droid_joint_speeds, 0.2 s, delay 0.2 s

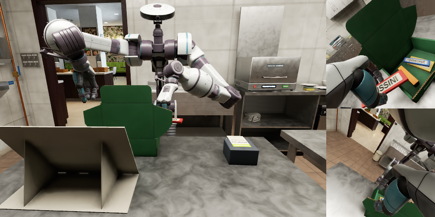R joints 112 37 -108 75 123 -111 -142, 680 -267 292, 1 0 -100, -100 -1 -1, 32, tips 21 32 153, 30 84 154, 5 84 154. L joints 49 35 -46 125 32 -96 41, 575 76 163, -5 7 -100, -96 27 7, 35, tips 21 -28 153, 30 -83 154, 6 -83 155. Torso joints 550. Base. Camera 1434 117 453, -96 -6 -27, -6 100 -1

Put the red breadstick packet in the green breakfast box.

[0.00, 0.00, 0.00, 0.00, 0.00, 0.00, 0.00, 0.73, 0.000, 0.000, 0.000, 0.000, 0.000, 0.000, 0.000, 0.000, 0.000, 0.18, -0.43, -0.31, -0.32, -0.19, -0.03, -0.12, 0.83, 0.000, 0.000, 0.000, 0.000, 0.000, 0.000, 0.000, 0.000, 0.000, 0.001, 0.000, 0.000, 0.00]
